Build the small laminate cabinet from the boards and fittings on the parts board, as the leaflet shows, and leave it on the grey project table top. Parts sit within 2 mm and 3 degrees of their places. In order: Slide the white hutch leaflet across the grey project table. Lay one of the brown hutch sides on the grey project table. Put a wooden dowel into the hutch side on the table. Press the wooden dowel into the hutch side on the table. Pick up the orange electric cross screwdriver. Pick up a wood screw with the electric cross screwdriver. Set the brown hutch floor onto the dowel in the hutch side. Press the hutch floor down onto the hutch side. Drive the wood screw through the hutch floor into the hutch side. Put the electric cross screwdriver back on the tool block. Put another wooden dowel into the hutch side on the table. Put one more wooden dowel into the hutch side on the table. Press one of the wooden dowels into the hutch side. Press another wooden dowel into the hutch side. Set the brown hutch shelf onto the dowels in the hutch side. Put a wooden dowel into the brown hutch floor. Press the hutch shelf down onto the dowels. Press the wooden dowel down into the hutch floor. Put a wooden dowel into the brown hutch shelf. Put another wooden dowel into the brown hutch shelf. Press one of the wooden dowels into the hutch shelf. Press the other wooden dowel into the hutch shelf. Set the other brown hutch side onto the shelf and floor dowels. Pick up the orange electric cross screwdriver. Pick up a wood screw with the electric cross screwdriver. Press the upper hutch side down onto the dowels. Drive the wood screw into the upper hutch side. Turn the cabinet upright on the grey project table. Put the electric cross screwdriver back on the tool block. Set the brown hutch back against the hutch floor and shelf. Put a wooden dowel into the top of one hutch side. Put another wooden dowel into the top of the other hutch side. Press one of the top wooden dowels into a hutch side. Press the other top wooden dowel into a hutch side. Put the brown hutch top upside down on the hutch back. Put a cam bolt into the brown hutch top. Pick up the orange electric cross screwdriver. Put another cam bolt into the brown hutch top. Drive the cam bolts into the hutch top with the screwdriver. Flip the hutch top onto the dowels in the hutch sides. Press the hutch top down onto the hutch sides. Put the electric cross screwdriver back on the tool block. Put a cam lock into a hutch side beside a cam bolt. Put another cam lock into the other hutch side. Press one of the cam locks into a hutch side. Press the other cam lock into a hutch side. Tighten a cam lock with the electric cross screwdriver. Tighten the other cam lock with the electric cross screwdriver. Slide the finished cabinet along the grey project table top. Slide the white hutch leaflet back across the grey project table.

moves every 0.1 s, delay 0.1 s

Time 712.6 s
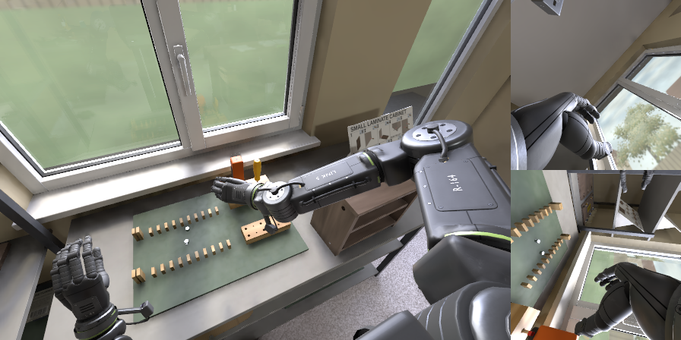C542 R486618357483557580402485489069t513501605i518582606m503583605r490581602l476582589e581558323 L421599303459479589485598516040t513487605i518434605m503434605r490433602l477432591e421622195 E476542

R509538542516491497500i500499500m500499500
R506536548515491498500m500499500e489536498
R505535551515491498500i500499500e483537499
R504532547513492498500
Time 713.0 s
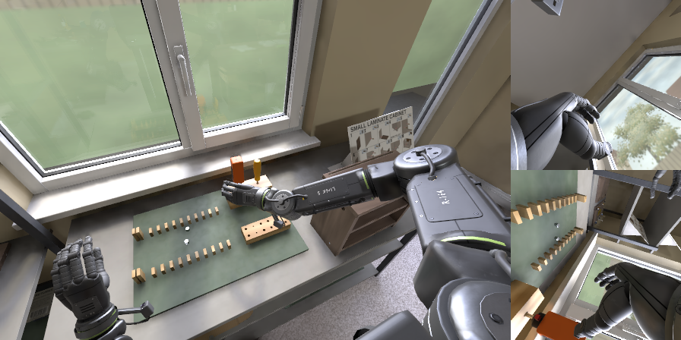C542 R489630371475542587403491476070t513498605i518581606m504581605r490581602l476582589e581570322 L421599303459479589485598516040t513487605i518434605m503434605r490433602l477432591e421622195 E476542

R503529541511494497500
R502521531509495498500
R501514523507496499500
R500507513
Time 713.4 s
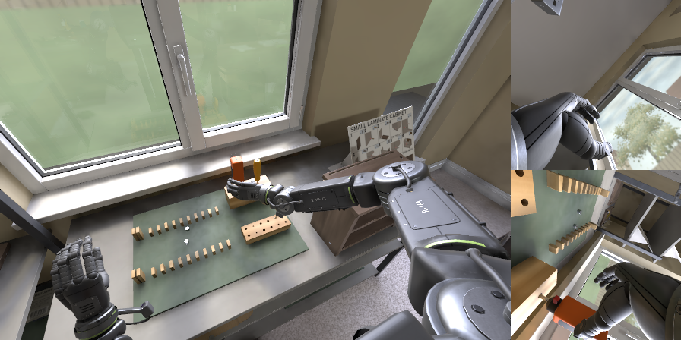C542 R490640385469531590405498468070t513498605i518580605m504581605r490581602l476582589e574579322 L421599303459479589485598516040t513487605i518434605m503434605r490433602l477432591e421622194 E476542

R499503507
hold
hold
hold
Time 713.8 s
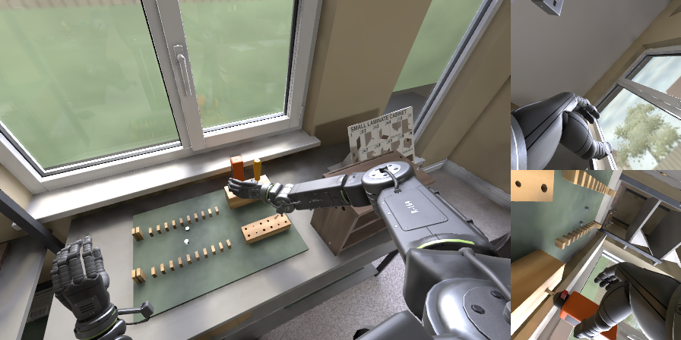C542 R490642389467528590406499465070t513498605i518580605m504581605r490581602l476582589e571580323 L421599303459479589485598516040t513487605i518434605m503434605r490433602l477432591e421622195 E476542

R496499511
R492500522501501499500
R489500530
R488500532
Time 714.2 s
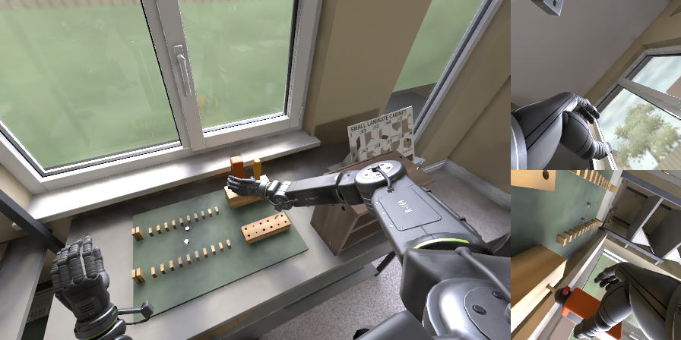C542 R488643394467528590406500466070t513498605i518580605m504581605r490581602l476582589e567580324 L421599303459479589484598516040t513487605i518434605m503434605r490433602l477432591e421622195 E476542

R489499529501501500500
R490499524
R492499519
R493498516
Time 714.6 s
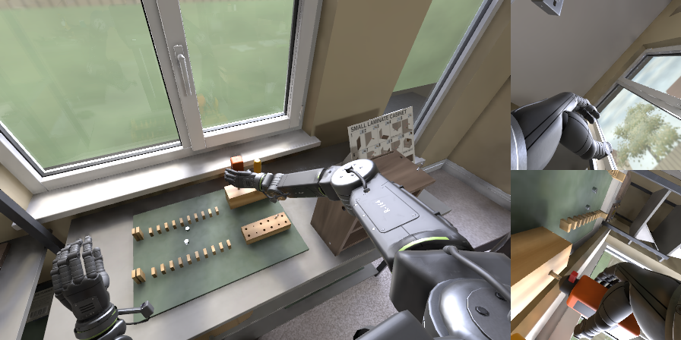C542 R485643403468527591406500466070t513498605i518580605m504581605r490581602l476582589e556581326 L421599303459479589485598516040t513487605i518434605m503434605r490433602l477432591e421622194 E476542

R496498511
hold
Rl500499500
hold
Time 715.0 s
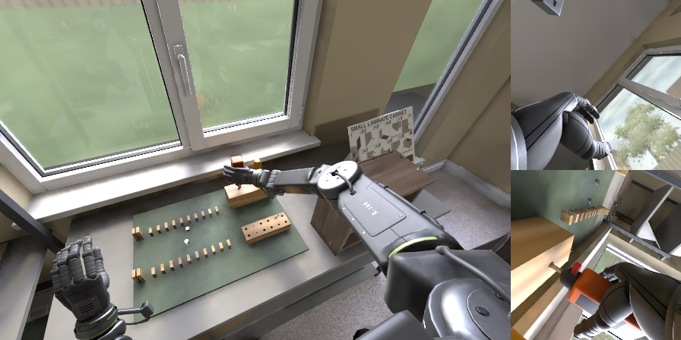C542 R484643407468527591406500466070t513498605i518580605m504581605r490581602l476582589e550582326 L421599303459479589485598516040t513487605i518434605m503434605r490433602l477432591e421622194 E476542

R500499499l501499501
Rl500501500
Rt500504500i500495500m500495500r500495500l500488503
Rl500501500
Ri500495500m500495500r500495500l500505498
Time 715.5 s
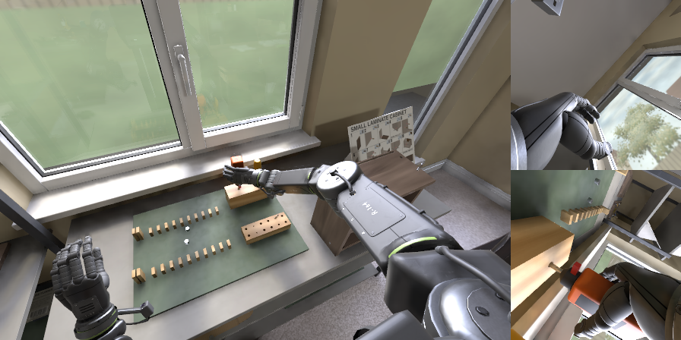C542 R484643407468527591406500467065t513500605i518577605m504578605r490579602l477575591e549582326 L421599303459479589485598516040t513487605i518434605m503434605r490433602l477432591e421622195 E476542

Rt500503500i500495500m500495500r500495500
Rt500503500i500495500m500495500r500495500
Rt500503500i500495500m500495500r500495500
Rt500503500i500495500m500495500r500495500
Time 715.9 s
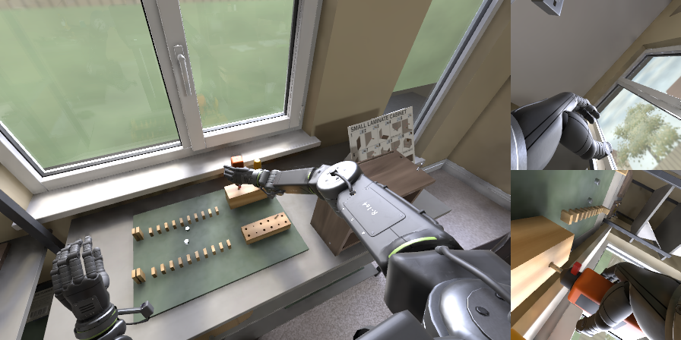C542 R484643407468527591406500467055t513504605i518571605m504572605r490572602l477583588e549582326 L421599303459479589485598516040t513487605i518434605m503434605r490433602l477432591e421622194 E476542

Rt500503500i500495500m500495500r500495500
Rt500503500i500495500m500495500r500495500
Rt500503500i500495500m500495500r500495500
Rt500503500i500495500m500495500r500495500
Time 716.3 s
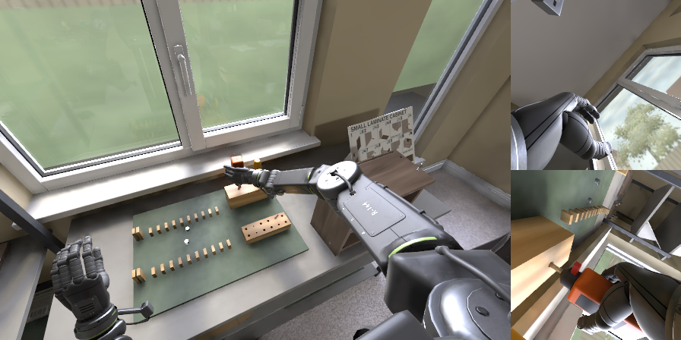C542 R484643407468527591406500467046t513507605i518565605m504566605r490566602l477583588e549582326 L421599303459479589485598516040t513487605i518434605m503434605r490433602l477432591e421622194 E476542

Rt500503500i500495500m500495500r500495500
Rt500503500i500499500m500495500r500495500
Rt500504500i500501500m500495500r500495500
Rm500495500r500495500
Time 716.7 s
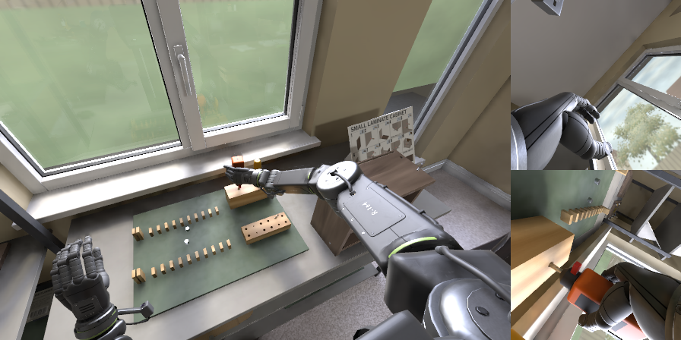C542 R484643407468527591406500467038t513510605i518562606m504559605r490560602l477583588e549582326 L421599303459479589485598516040t513487605i518434605m503434605r490433602l477432591e421622194 E476542

Rt500499500m500495500r500495500
Rt500504499i500497499m500499499
Rt501513498i500492499m500498499r500498499
Rt501521496i500489498m500497498r500497499l500499500
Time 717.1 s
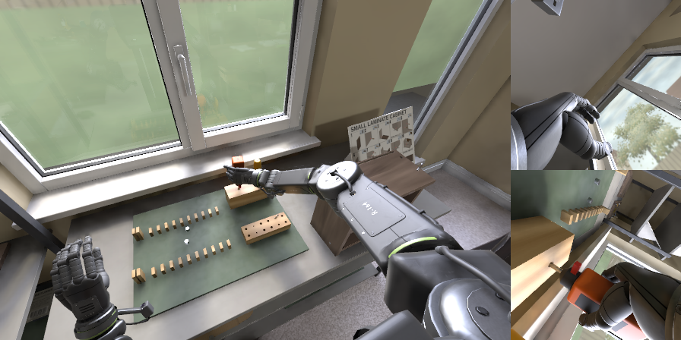C542 R484643407468527591406500467035t513512604i518561605m504557605r490555603l477583588e549582326 L421599303459479589485598516040t513487605i518434605m503434605r490433602l477432591e421622194 E476542

Rt501521496m500495498
Rt501520496i499488497m500493498l500501500
Ri499487497r500497499l500490504
hold
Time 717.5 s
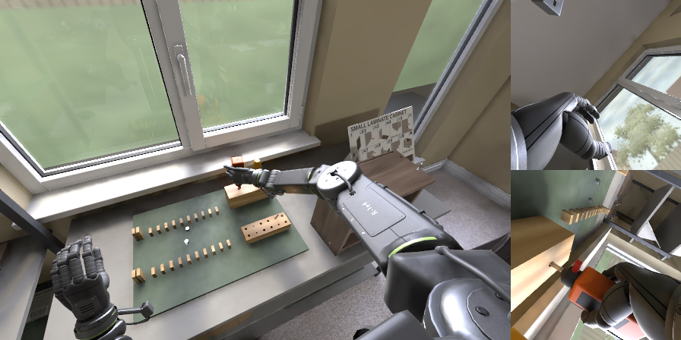C542 R484643407468527591406500467030t513516604i517560605m503555605r490555602l477583588e549582326 L421599303459479589485598516040t513487605i518434605m503434605r490433602l477432591e421622194 E476542

Rl500502499
Rt501521496l501500500
hold
Ri500489498m500496499r500499500l500495502
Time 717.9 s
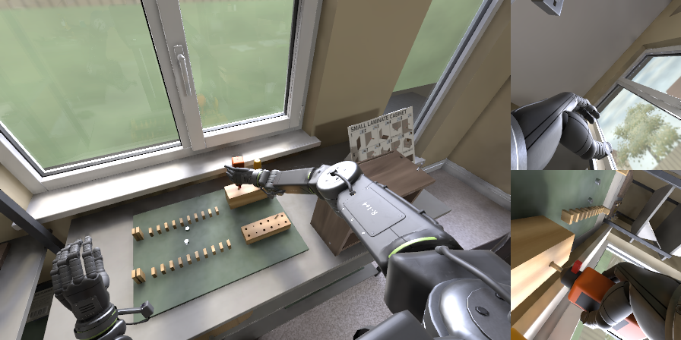C542 R484643407468527591406501467030t513514604i517559605m503554605r490554602l477579590e549582326 L421599303459479589485598516040t513487605i518434605m503434605r490433602l477432591e421622194 E476542

Rl500502499
hold
R500498498l500501499
hold
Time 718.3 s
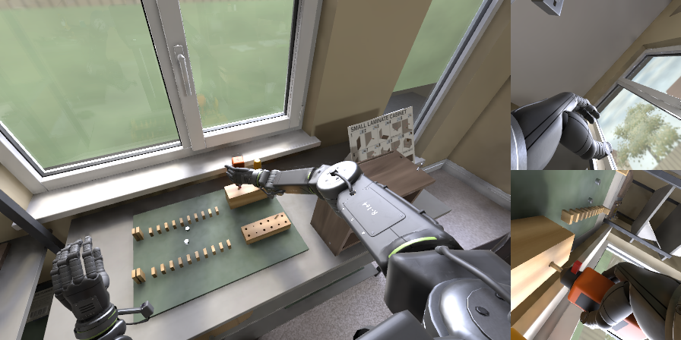C542 R484643407468527591406501467030t513514604i518559605m503554605r490554602l477579590e549582326 L421599303459479589485598516040t513487605i518434605m503434605r490433602l477432591e421622194 E476542

hold
hold
R501490498t503535488i499482494m500493497r500497499
R501482498t506550474i499473489m501488495r501494498l499500500
R500474498t506552471i499471487m501488495
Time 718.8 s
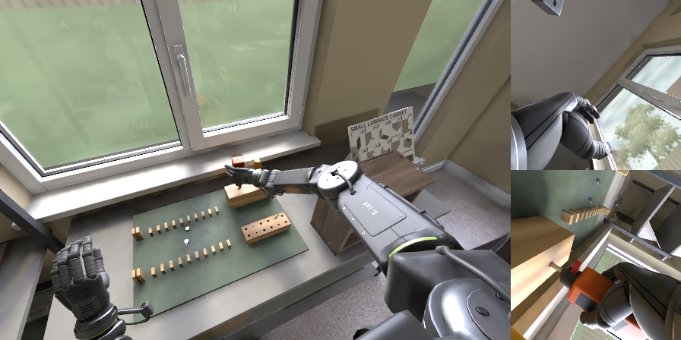C543 R484643407468527591406501467029t513514604i517558605m503554605r490554602l477578591e550582326 L421599303459479589485598516040t513487605i518434605m503434605r490433602l477432591e421622194 E476542

R500470497t506550470i499470486m501487495
R500466497t504547472m500491496r500495499l500499500
R500463497m500491497
R500460497t502546472
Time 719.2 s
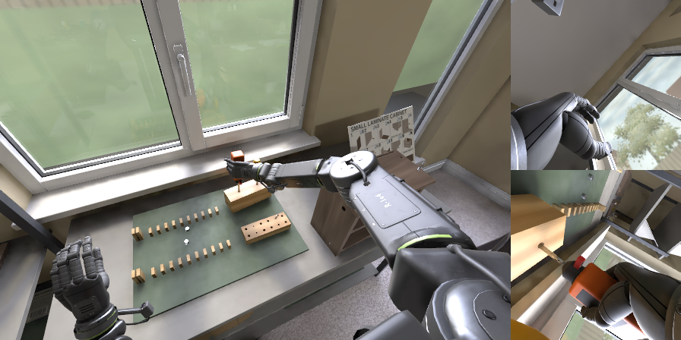C543 R484634407468526591406501467020t516520603i518556604m504549603r490551601l476577591e556576327 L421599303459479589484598516040t513487605i518434605m503434605r490433602l477432591e421622194 E476542

R499462497r500495499l501500500
R499472497
hold
Rt501546472r501494498l501501500
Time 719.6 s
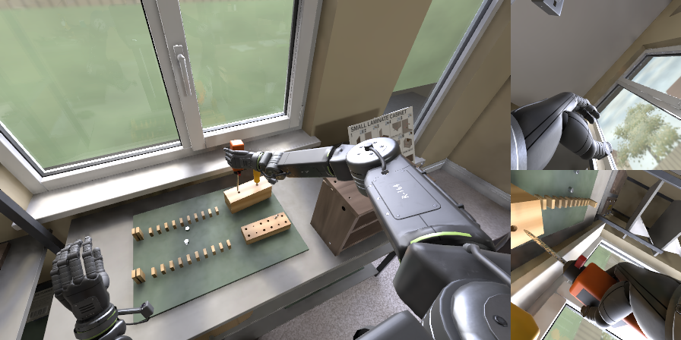C543 R484622407468526591406501467020t516520603i518556604m504549604r490551602l477576592e562569328 L421599303459479589484598516040t513487605i518434605m503434605r490433602l477432591e421622194 E476542

hold
hold
hold
Rt491513499i500486499m500483489r501482490l498496501
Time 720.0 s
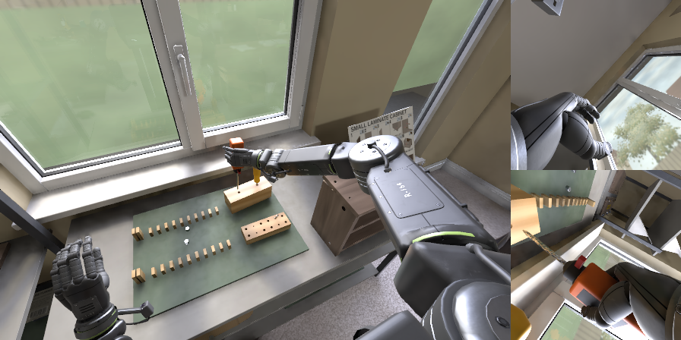C543 R484621407468527591406500467020t516520603i518556604m504549604r490551601l477577591e562568328 L421599303459479589485598516040t513487605i518434605m503434605r490433602l477432591e421622194 E476542

Rt491512500i500483496m500483488l498492502
Ri499484496m500486491r501486492l498494501
Rt496521498m500491494r501493496l499495501
Rt498520499i499486496
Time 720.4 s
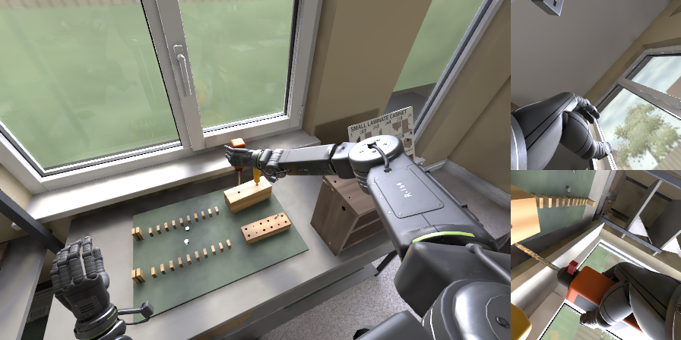C543 R484621407468527591406500467024t511512605i518553605m504543600r490543597l475570593e562568328 L421599303459479589485598516040t513487605i518434605m503434605r490433602l477432591e421622194 E476542

Rt498518499l500497500
Ri499485496m499490493r501492496l500497500
hold
hold
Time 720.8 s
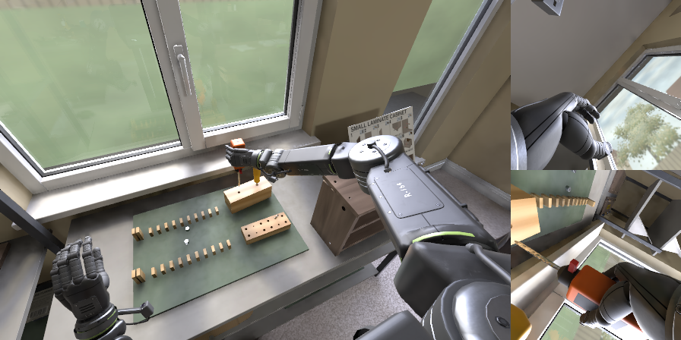C543 R484621407468527591406500467024t511512606i519554606m505544600r490544597l475567593e562568328 L421599303459479589485598516040t513487605i518434605m503434605r490433602l477432591e421622194 E476542

hold
R500483498
R500469499
R500456499
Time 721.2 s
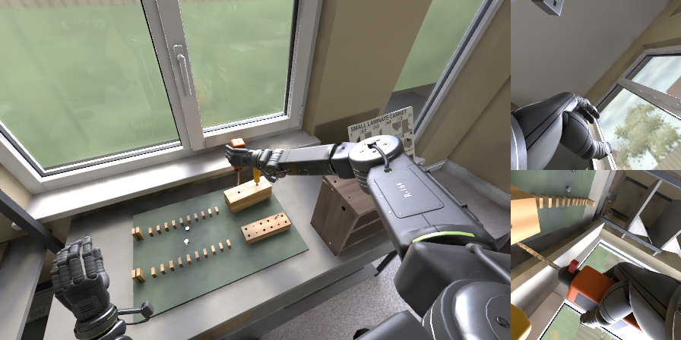C543 R484621406468527591406500467024t511512606i518554606m503544600r490544597l474566593e562568328 L421599303459479589485598516040t513487605i518434605m503434605r490433602l477432591e421622194 E476542

R501457498
R500468498
R500482498
hold
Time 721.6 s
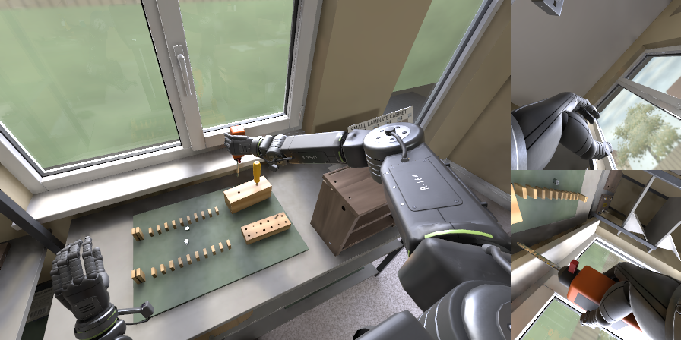C542 R484608407468527591406500467024t511512606i518554606m503544600r490544597l474566593e567560328 L421599303459479589484598516040t513487605i518434605m503434605r490433602l477432591e421622194 E476542

hold
hold
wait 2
R501496497
R502492497500501500500e502496500
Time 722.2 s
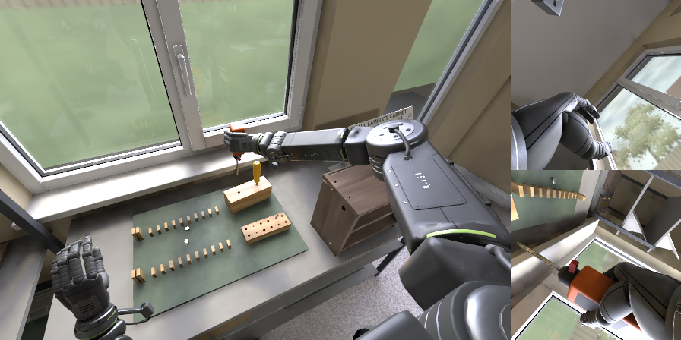C543 R484606407468527591406500467024t511512606i518554606m503544600r490544597l474566593e567560328 L421599303459479589485598516040t513487605i518434605m503434605r490433602l477432591e421622194 E476542

R504487496500502500500e506493499
R506482495501503500500e510494498
R507480495501504500500e512495497
R507480495501504500500e513496496
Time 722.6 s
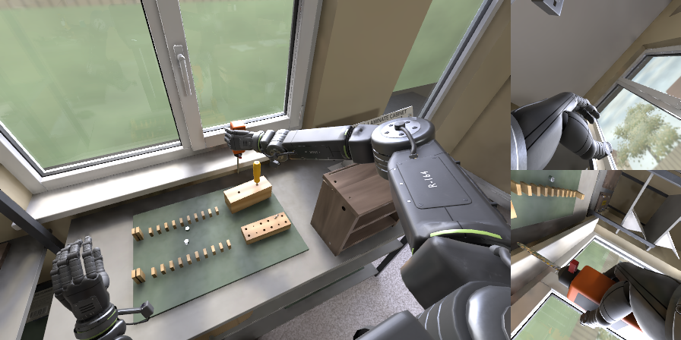C543 R485603406470526592405500469024t511512606i518554606m503544600r490544597l474566593e569558328 L421599303459479589485598516040t513487605i518434605m503434605r490433602l477432591e421622194 E476542

R508480495500504500500e511492497
R508479494500504500500e511488497
R510477494501505500500e510482496 Le501500501
R513474493501506500500e512479495
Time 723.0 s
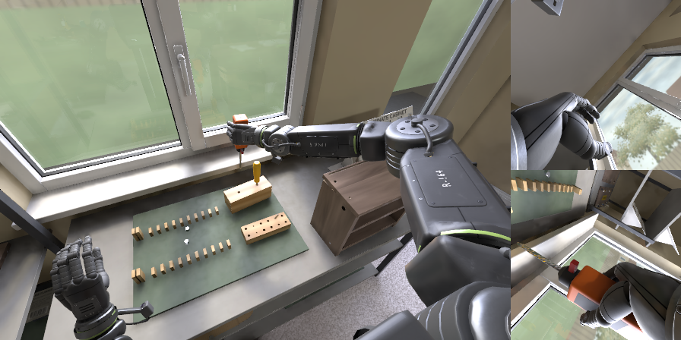C543 R488597405474526593404500473024t511512606i518554606m503544600r490544597l474566593e574556326 L421599303459479589484598516040t513487605i518434605m503434605r490433602l477432591e421622194 E476542

R517471492501507500500e514478494
R520468491501508500500e518478491
R524465488501509500500e523482488
R527463485501509500500e529487484
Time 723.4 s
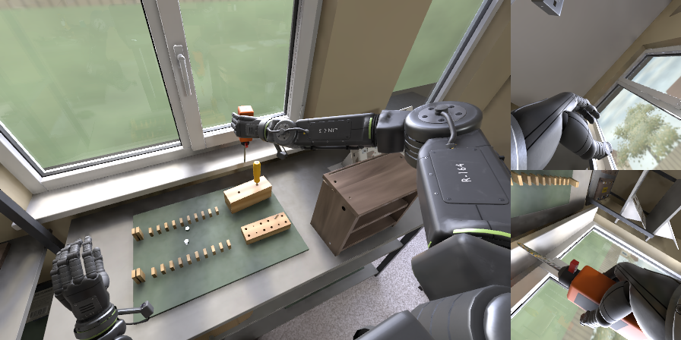C543 R493588403481524595402500480024t511512606i518554606m503544600r490544597l474566593e579548324 L421599303459479589484598516040t513487605i518434605m503434605r490433602l477432591e421622194 E476542

R529461480501509500500e533494481
R530461474501507500500e536503478
R528463466501504499500e538512475
R525465461501501499500e538519473
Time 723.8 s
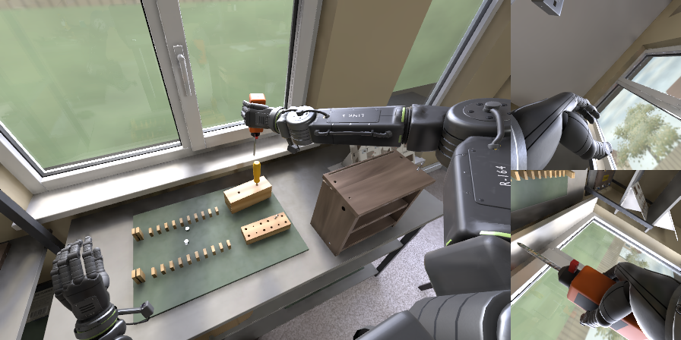C543 R502576398491523597400500490024t511512606i518554606m503544600r490544597l474566593e590546318 L421599303459479589484598516040t513487605i518434605m503434605r490433602l477432591e421622194 E476542

R521468458501498499500e534519473
R517472457502495500500e530517474
R513476457502493500500e527513475
R509479456502492500500e524509475
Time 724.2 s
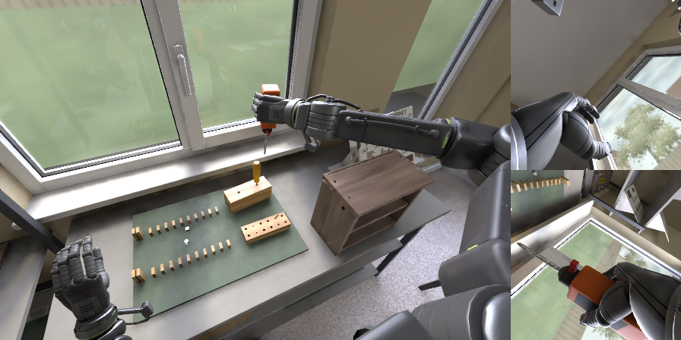C542 R510566385490522597401501490024t511512606i518554606m503544600r490544597l474566593e602551309 L421599303459479589484598516040t513487605i518434605m503434605r490433602l477432591e421622194 E476542

R507481456501491500500e520505476 Le500501500
R504485460501491500500
R502489469501493500500
R501493481501495500500
